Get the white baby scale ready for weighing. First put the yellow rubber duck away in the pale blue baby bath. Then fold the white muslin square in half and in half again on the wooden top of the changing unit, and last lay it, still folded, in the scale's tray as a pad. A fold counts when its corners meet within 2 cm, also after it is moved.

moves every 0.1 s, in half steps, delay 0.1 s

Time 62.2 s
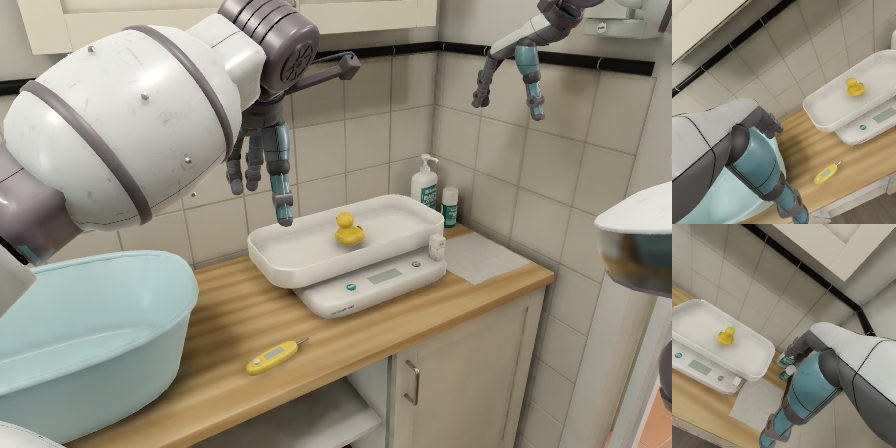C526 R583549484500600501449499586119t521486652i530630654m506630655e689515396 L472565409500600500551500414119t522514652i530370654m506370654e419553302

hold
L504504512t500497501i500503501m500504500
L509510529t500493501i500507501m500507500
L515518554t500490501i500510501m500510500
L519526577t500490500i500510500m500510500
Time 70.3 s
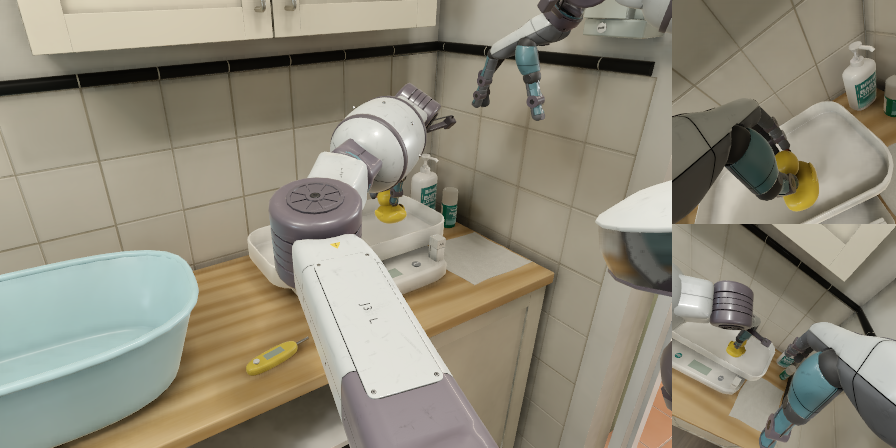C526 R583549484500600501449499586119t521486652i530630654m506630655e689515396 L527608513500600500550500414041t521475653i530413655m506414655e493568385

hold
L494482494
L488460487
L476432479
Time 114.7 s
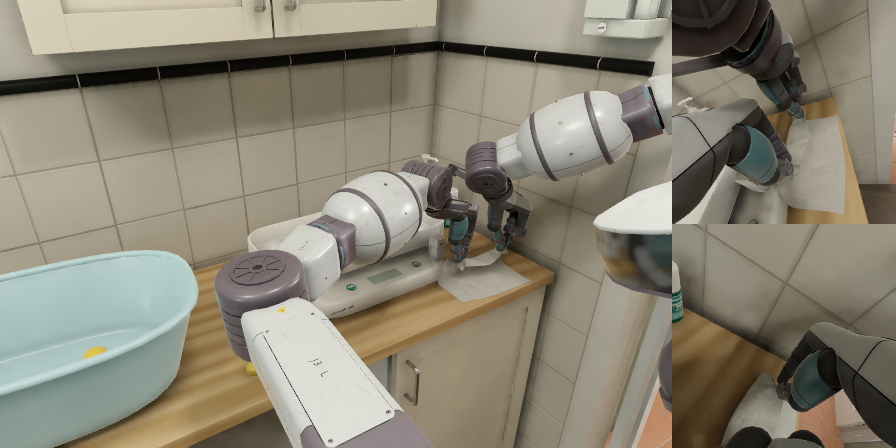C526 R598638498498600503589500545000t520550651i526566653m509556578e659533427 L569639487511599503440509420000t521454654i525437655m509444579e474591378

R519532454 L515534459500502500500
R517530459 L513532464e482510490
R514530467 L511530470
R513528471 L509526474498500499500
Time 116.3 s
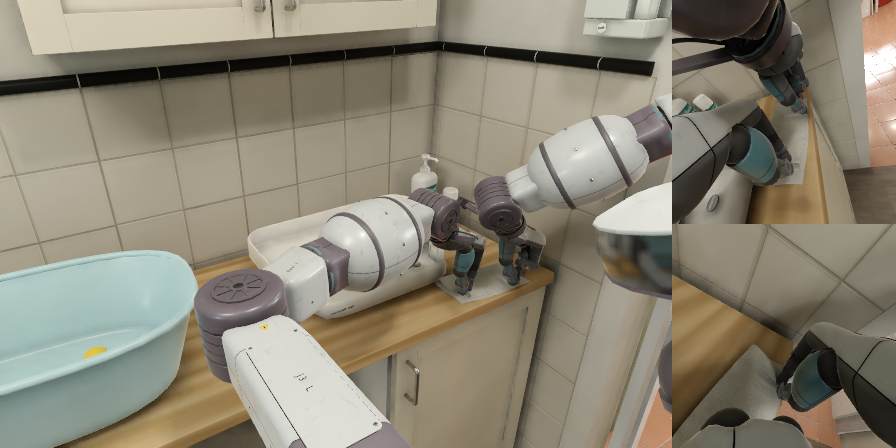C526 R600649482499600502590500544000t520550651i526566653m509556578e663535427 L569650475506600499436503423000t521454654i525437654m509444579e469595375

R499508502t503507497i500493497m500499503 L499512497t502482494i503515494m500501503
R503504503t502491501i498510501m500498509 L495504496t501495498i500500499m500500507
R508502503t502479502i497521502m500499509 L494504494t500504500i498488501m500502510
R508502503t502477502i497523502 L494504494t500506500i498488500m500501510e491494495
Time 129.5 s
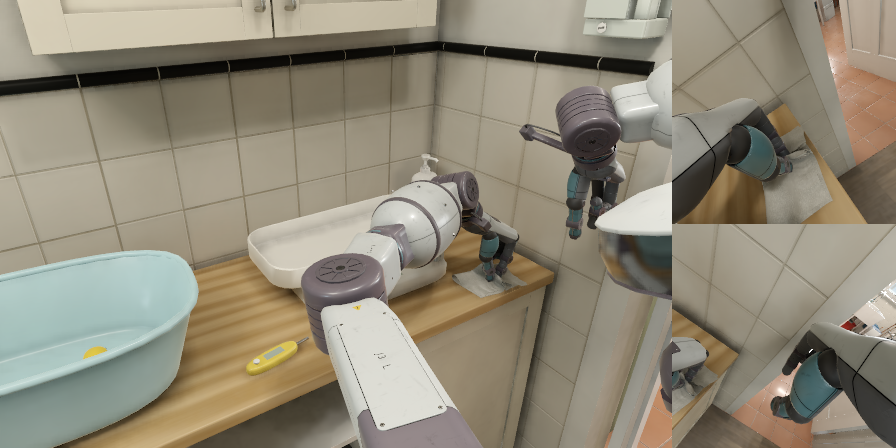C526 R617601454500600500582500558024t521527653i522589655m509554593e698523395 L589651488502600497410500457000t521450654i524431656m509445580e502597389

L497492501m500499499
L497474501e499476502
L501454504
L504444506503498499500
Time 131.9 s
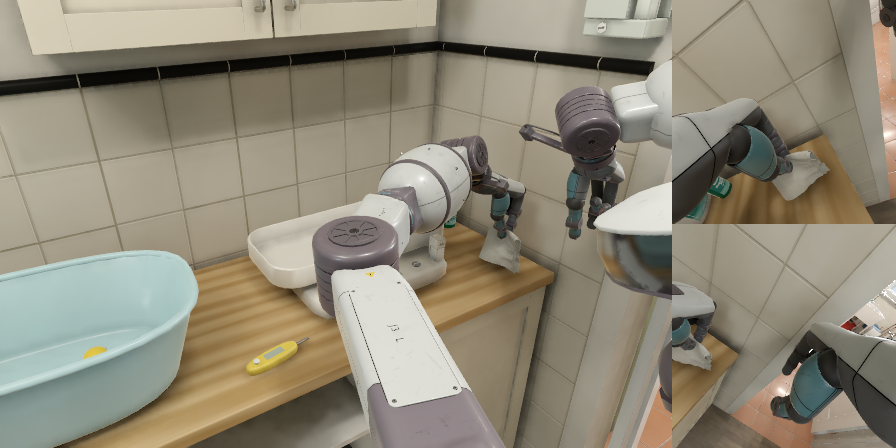C526 R617601454500600500582500558024t521527653i522589655m509554593e698523395 L596628500513599505420514441000t521450654i524431655m509444579e505583390

hold
L496502499504498495500
L493504495508496488500
L486508493515494482500
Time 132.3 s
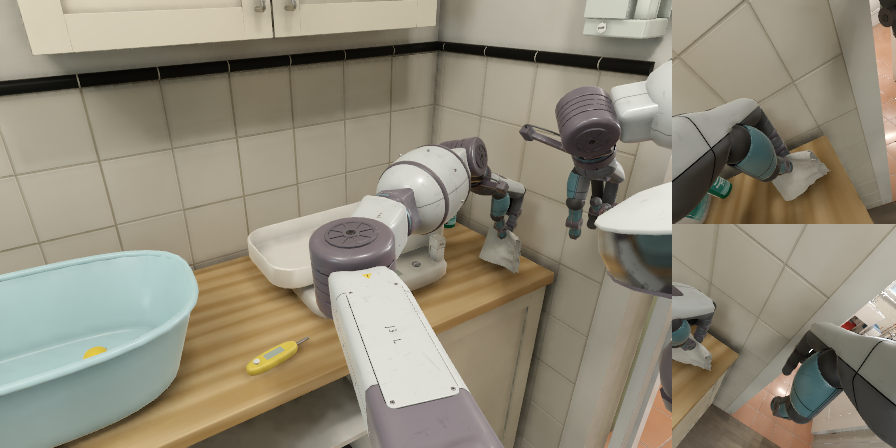C526 R617601454500600500582500558024t521527653i522589655m509554593e698523395 L596628500516598508422518440000t521450654i524431655m509444579e501585389

L482512491519492475500
L478516490521492471500e417552470
L478520486521492471500
L473526480523490472500
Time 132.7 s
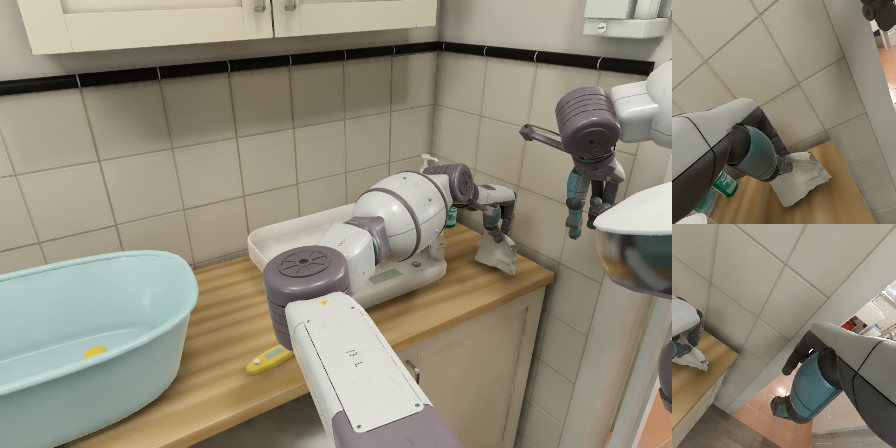C526 R617601454500600500582500558024t521527653i522589655m509554593e698523395 L593631498532592524430540440000t521450654i524431655m509444579e485594383

L471532473523490472500
L468538470522490474500
L469540468518492479500
L471540468515496482500
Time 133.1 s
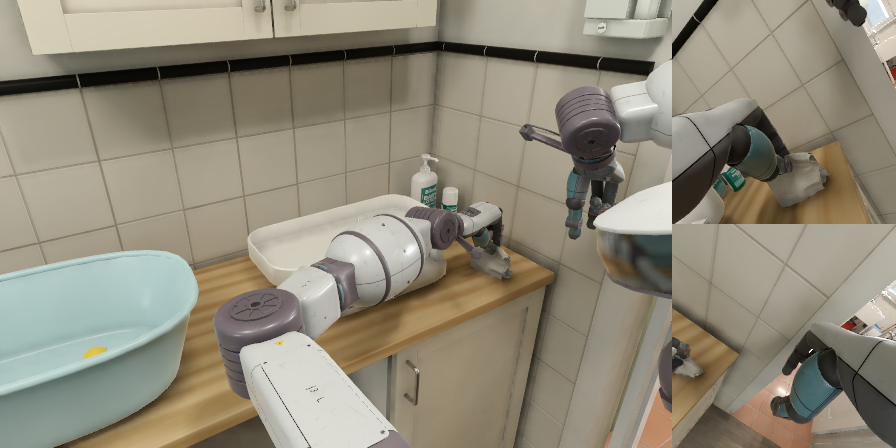C526 R617601454500600500582500558024t521527653i522589655m509554593e698523395 L587637493545580540443560444000t521450654i524431655m509444579e470606374

L473540469512498485500e462570459
L474538472508498488500e472578458
L473534474507498492500e477566462
L476528477506500494500e483560464
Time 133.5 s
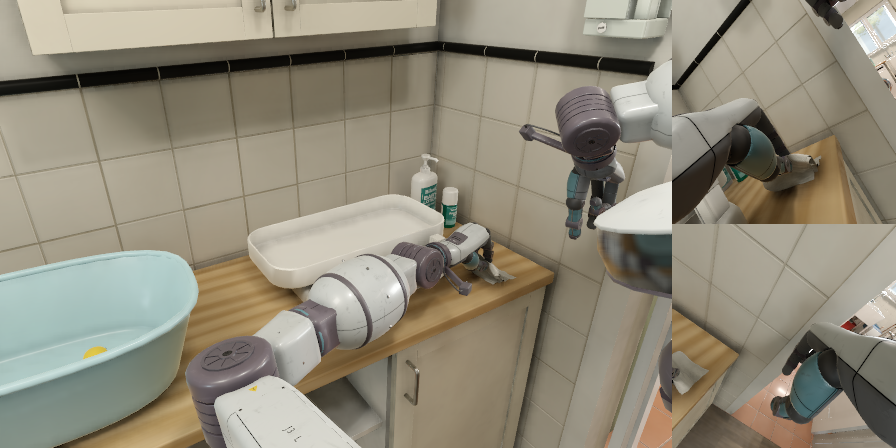C526 R617601454500600500582500558024t521527653i522589655m509554593e698523395 L581644488551573546450569447000t521450654i524431655m509444579e464620366

L478524477e486558467
L480522480
L483518483501500498500
L491510490
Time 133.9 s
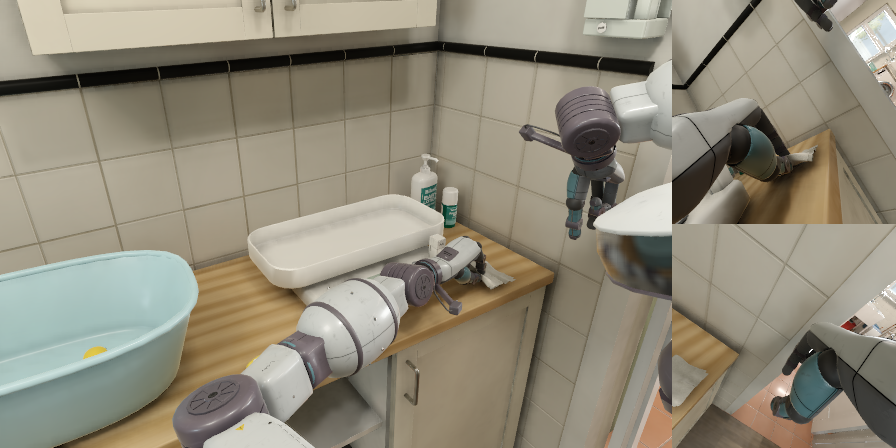C526 R617601454500600500582500558024t521527653i522589655m509554593e698524395 L577649484552571548451571449000t521450654i524431655m509444579e461629360

hold
hold
L500500500
hold
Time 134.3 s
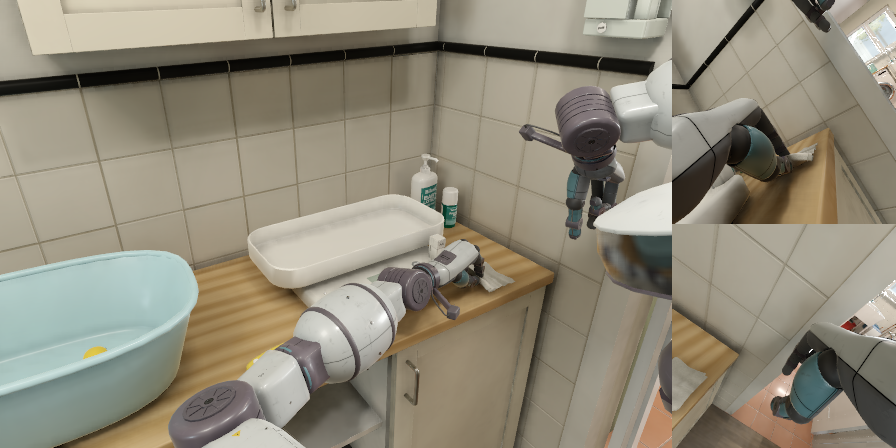C526 R617601454500600500582500558024t521527653i522589655m509554593e698523395 L577649483552571548451571449000t521450654i524431656m509444579e460629360

R497500503
R490502516500496500500
R482506534503490499500
R468512559505484498500
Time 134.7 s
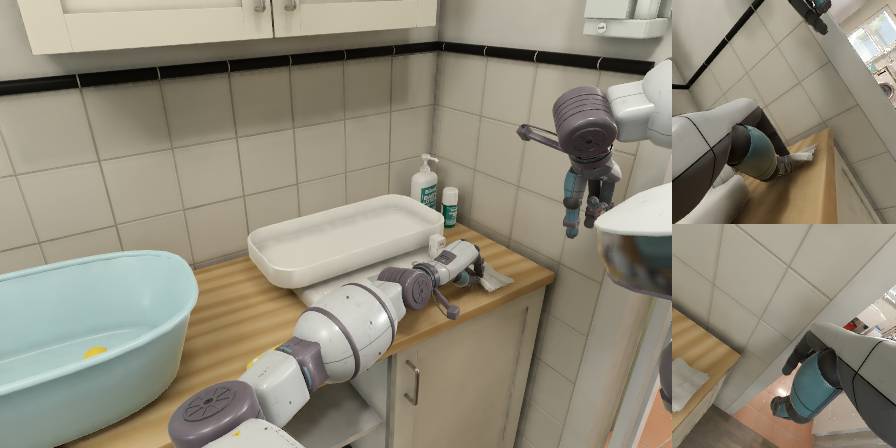C526 R615602457500600501580499560024t521527653i522589655m509554593e695523397 L577649483552571548451571449000t521450654i524431656m509444579e460629360

R455516578507478498500
R450518588509474499500
R449518590509474499500
R449522590509474499500
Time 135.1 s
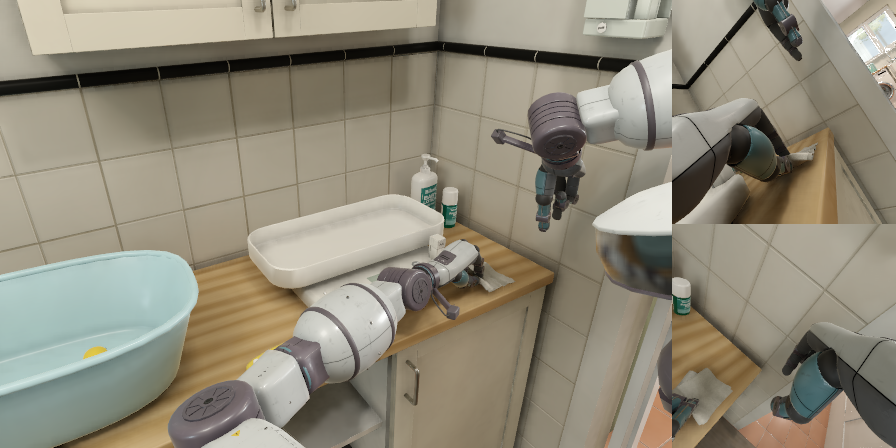C526 R605605475502600505569495573024t521527653i522589655m509554593e685520404 L577649483552571548451571449000t521450654i524431656m509444579e460629360

R449530590509476499500
R450538588511478500500
R451548584509480499500
R454558577508482501500
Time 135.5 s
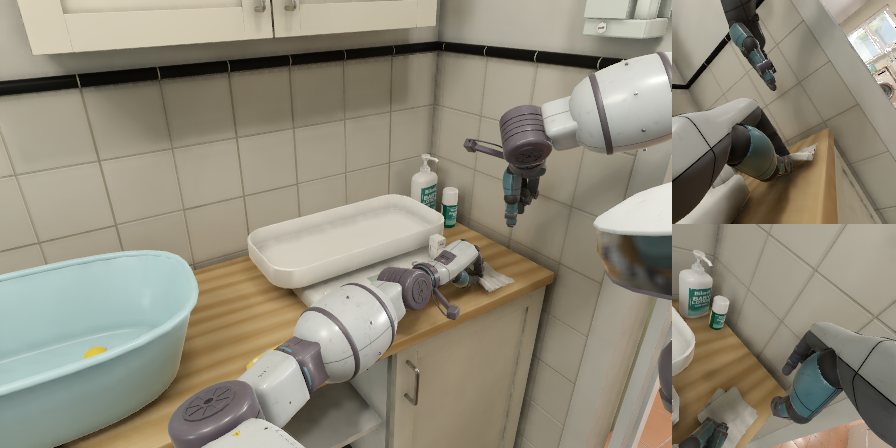C526 R595613493503599510556490582024t521527653i522589655m509554593e673522413 L577649483552571548451571449000t521450654i524431656m509444579e460629360

R456566571506484500500
R461572562506488500500
R465572556504490499500
R475564540504494501500
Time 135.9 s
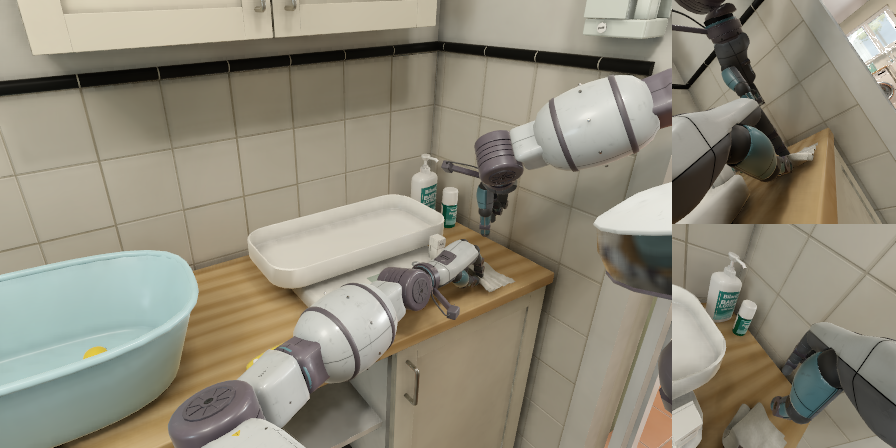C526 R586627506503599513549487586024t521527653i522589655m509554593e662527423 L577649483552571548451571449000t521450654i524431656m509444579e460629360

R484556526504496501500
R493552514
R497552508e501538522
R499548504e512548521
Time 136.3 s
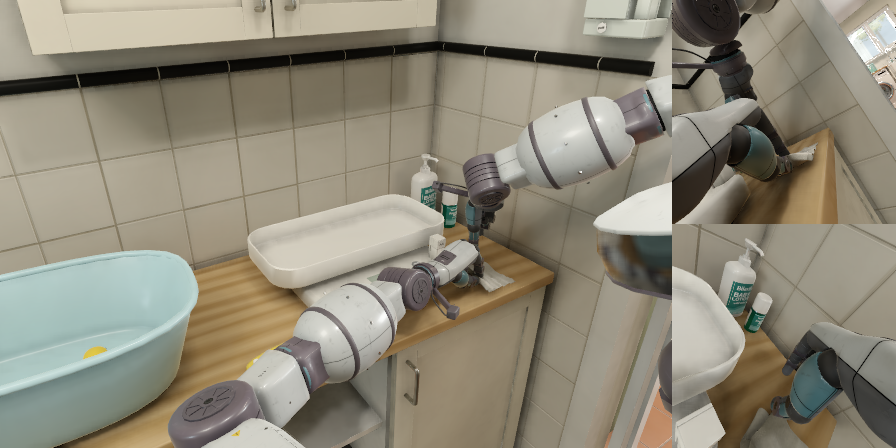C526 R584638510503599514547486587024t521527653i522589655m509554593e657533428 L577649483552571548451571449000t521450654i524431656m509444579e460629360

R500544500e511540517
R500528500
hold
hold
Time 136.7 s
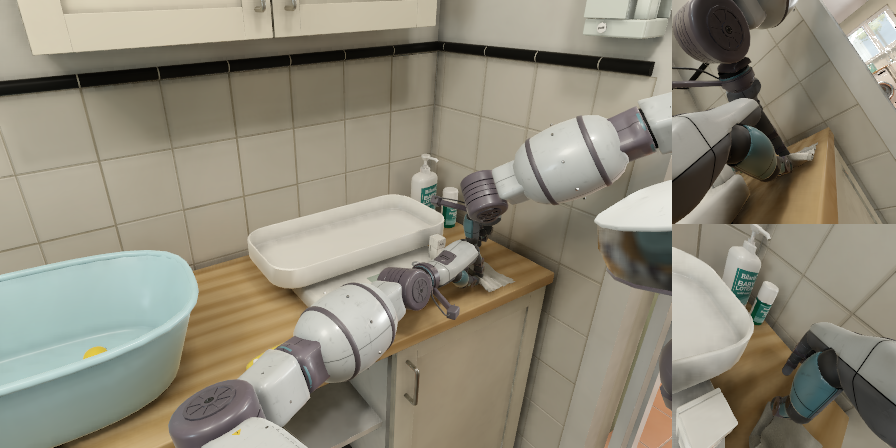C526 R584644511502599515547486587024t521527653i522589655m509554593e658538430 L577649483552571548451571449000t521450654i524431656m509444579e460629360

hold
hold
R499512502
R497522501
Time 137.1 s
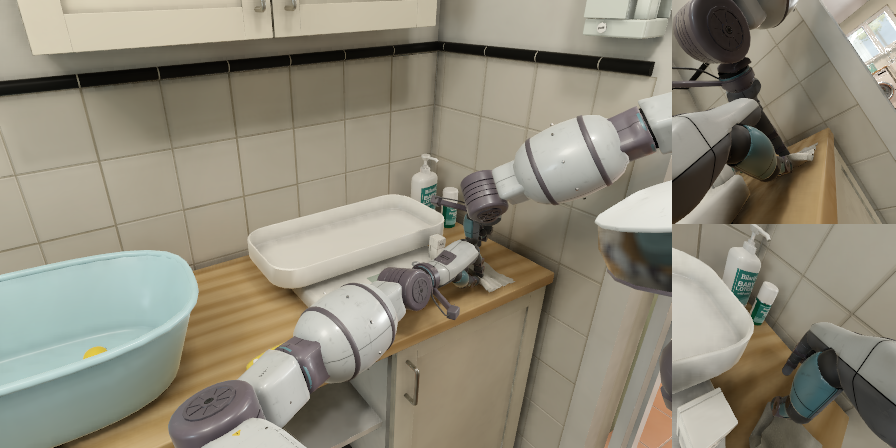C526 R584644511502599515547486587024t521527653i522589655m509554593e658539430 L577649483552571548451571449000t521450654i524431656m509444579e460629359

R497528501
R497524501
R499516502
hold
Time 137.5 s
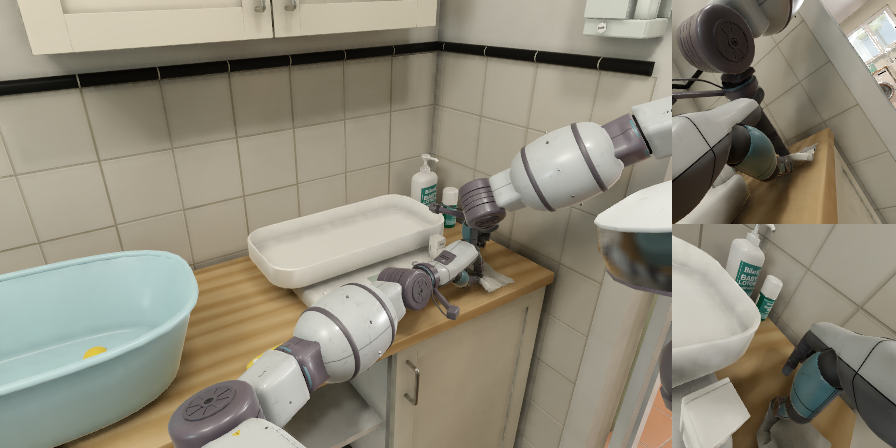C526 R583648511502599515547486587023t521528653i522589655m509554593e657540431 L577649483552571548451571449000t521450654i525431656m509444579e460629359

R504510501500498500500t501499501
R508510503
R511510504
R513512505
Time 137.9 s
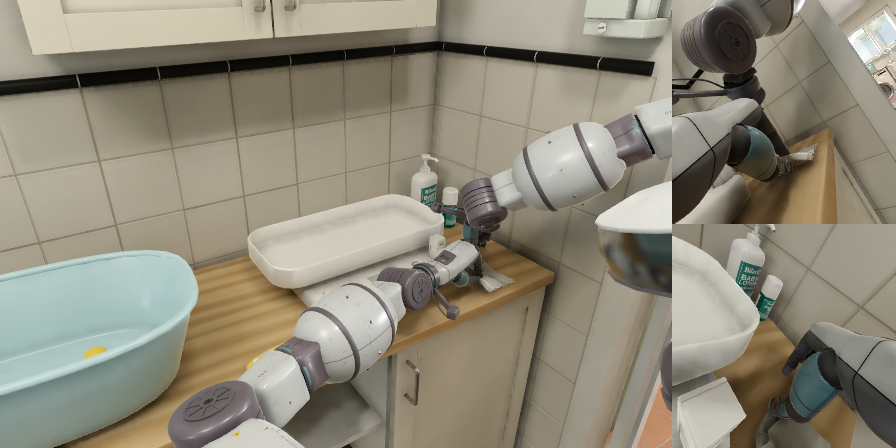C526 R584648511501599514546487588024t522527653i522589655m509554593e658541431 L577649483552571548451571449000t521450654i525431656m509444579e460629359

R515512505
R515512505
R515512505
R513512505t498500500
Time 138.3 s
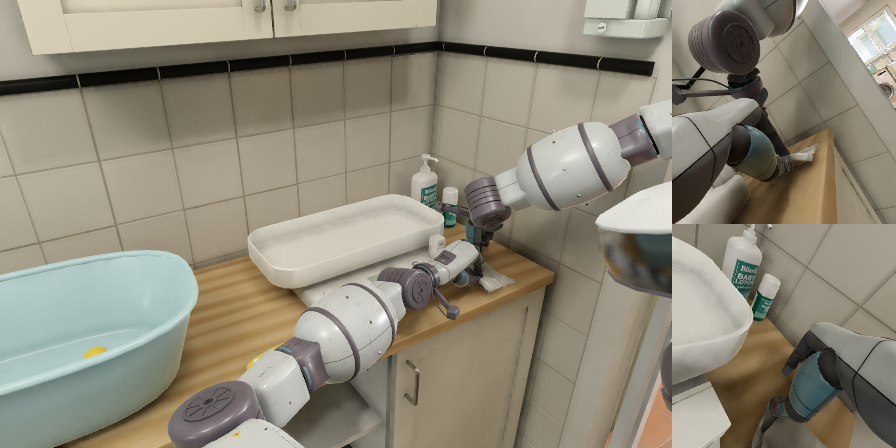C526 R586648512501599514547487588024t523527653i522589655m509554593e660541431 L577649483552571548451571449000t521450654i525431656m509444579e460629359

hold
R506512500t497500500
hold
hold
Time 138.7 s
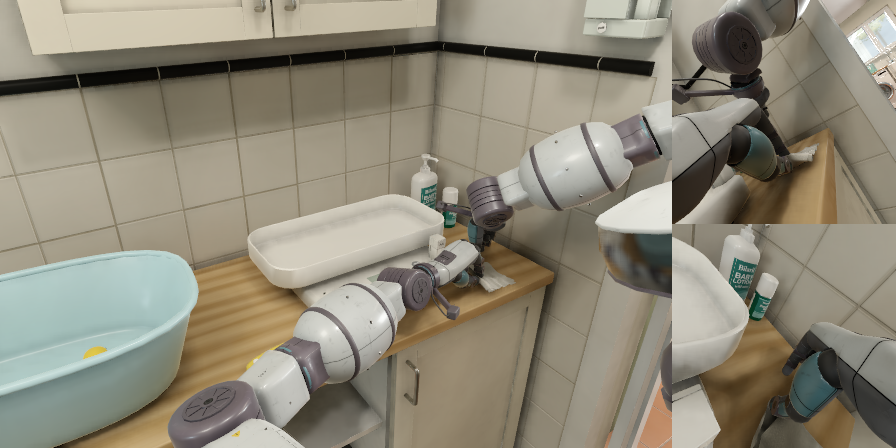C526 R587648512501599514547487587023t523528653i522589655m509554593e661541430 L577649483552571548451571449000t521450654i525431656m509444579e460629359

Rt496499500 L503504499499496502500e501510496
L503504499499492502500e503520492
R504510501 L502500501500488500500e506532489
Rt497498500 L502496501501484498500e520566480
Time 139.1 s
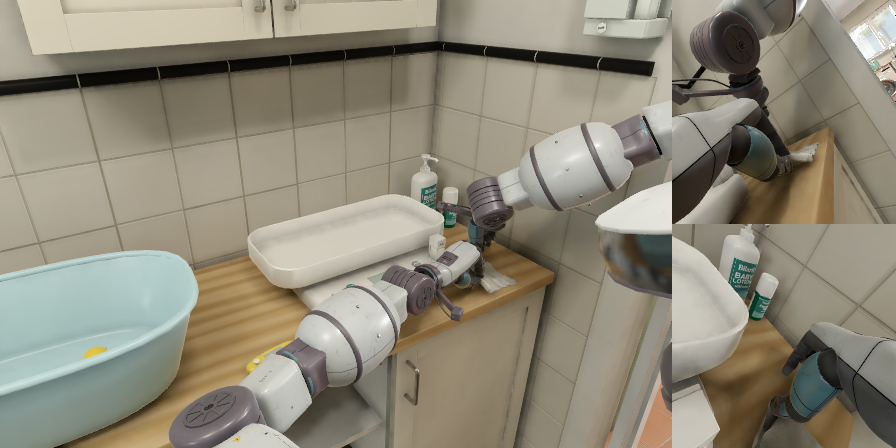C526 R587648512501599514547487587023t521528653i522589655m509554593e661541430 L577649483550571550453570446000t521450654i525431656m509444579e461632358

L502498501501482498500
L503500499500480500500
L499500502502480501500
Rt498498500 L502500501502480501500
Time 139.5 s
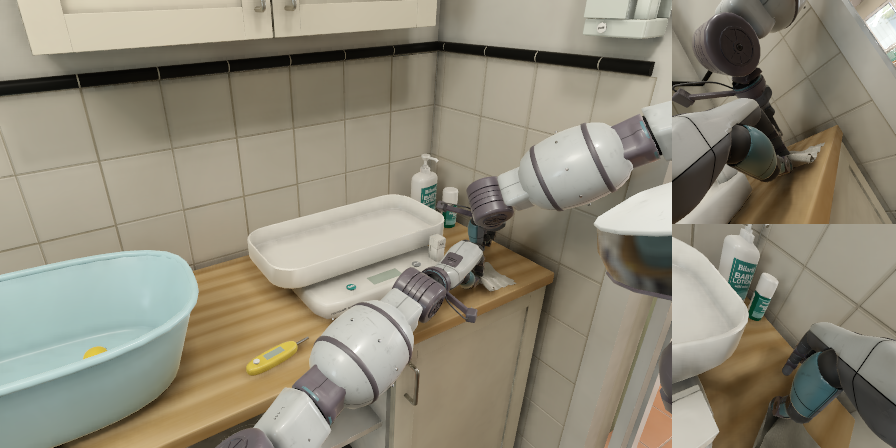C526 R587648512501599514547487587023t521528653i522589655m509554593e661541430 L577649482543571556461571441000t521450654i525431656m509444579e470651353

L497502501500480500500
L500500500500486500500
hold
L502500501
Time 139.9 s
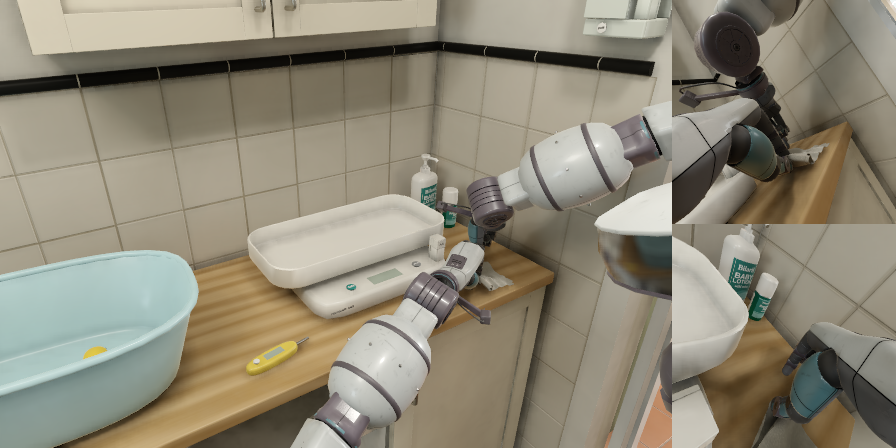C526 R587648512501599514547487587024t521527653i522589655m509554593e661541430 L576649483538571560467571437000t521450654i525431656m509444579e478661349

Rt498498501
hold
hold
L501502503
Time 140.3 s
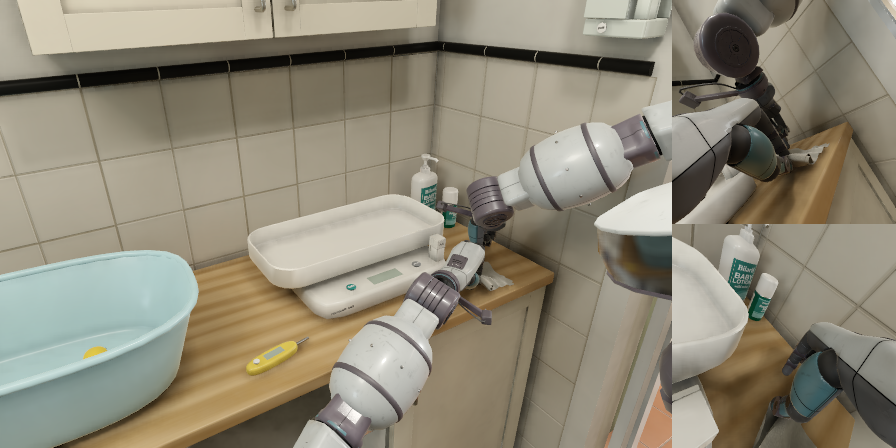C526 R587648512501599514547487587023t521528653i522589655m509554593e661541430 L576649483538571560467571438000t521450654i525431656m509444579e478662349

Rt498497500
hold
hold
hold
R502494501 L499502502
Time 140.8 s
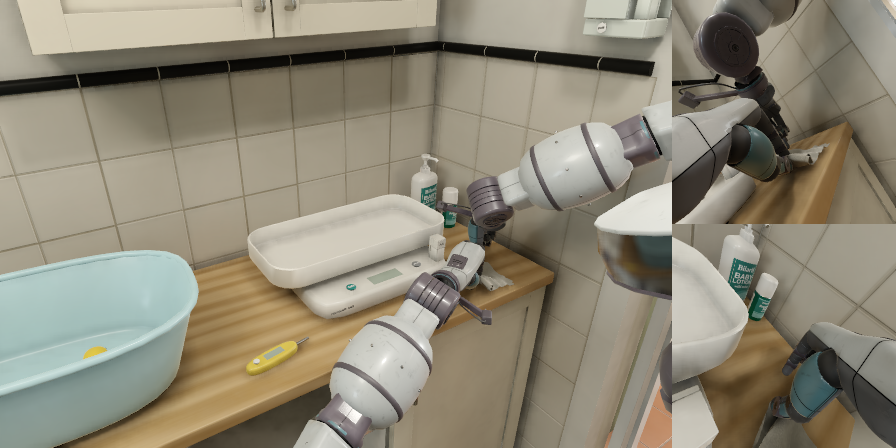C526 R587648512501599514547487587024t521527653i522589655m509554593e661541430 L577649483538571560467571438000t521450654i525431656m509444579e478662349

R504478499501502498500
R517474495501504498500t500499500
R532478488500508500500t501501500
R543488486500510500500t502502500
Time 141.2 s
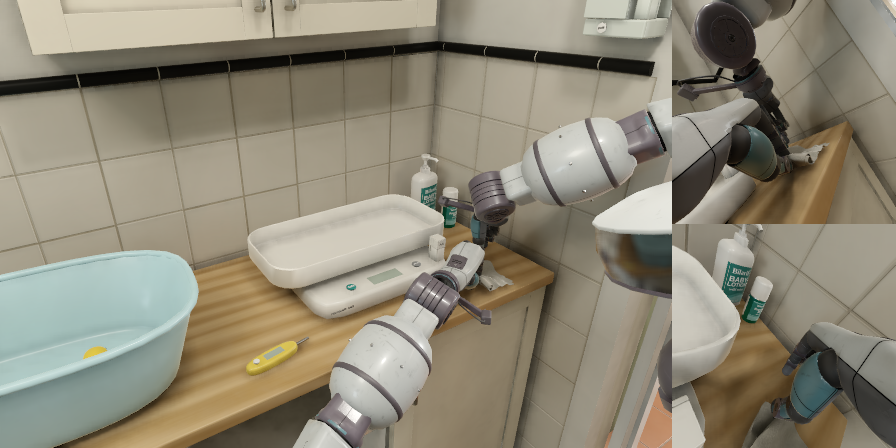C526 R591644511502599514549486586026t520525653i522589655m509554593e664540428 L576649483538571560467571437000t521450654i525431656m509444579e478661349

R542494489500508500500 L502500501
R525500494500504500500
hold
R501502498
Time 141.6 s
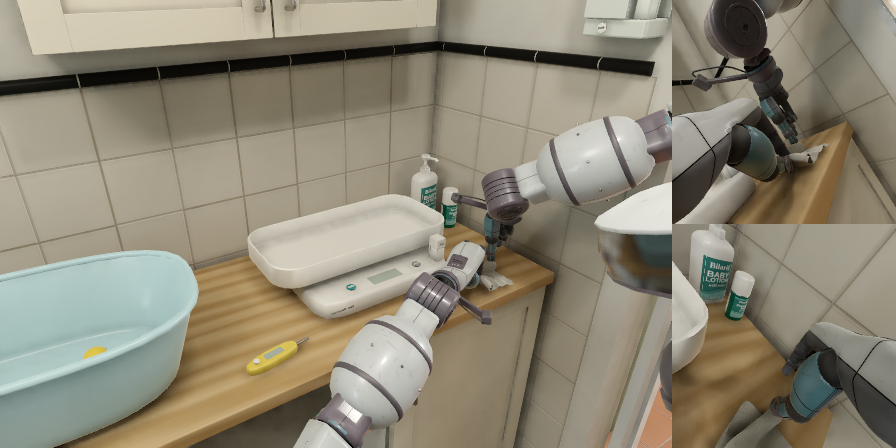C526 R596643510502599515552487584024t521527653i522589655m509554593e669540427 L577649483538571560467571437000t521450654i525431656m509444579e478661350

L498500499
hold
L500500500
hold
R497506501
